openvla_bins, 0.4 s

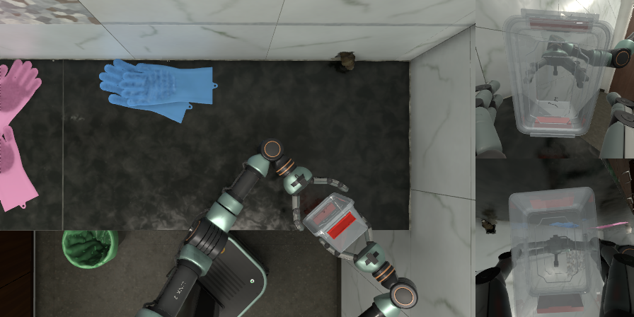R 305 205 1028, -63 -69 36, -74 67 -1, 109, tips 0 -62 147, 12 62 147, -12 66 148. L 253 149 1026, 67 74 1, -74 67 1, 126, tips 0 87 137, 12 -87 138, -12 -86 138. Camera 1198, 1 0 -100

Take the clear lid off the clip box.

128 128 128 128 128 128 189 128 128 128 128 128 128 128 128 128 135 136 129 128 128 128 255 128 130 127 128 126 127 128 126 127
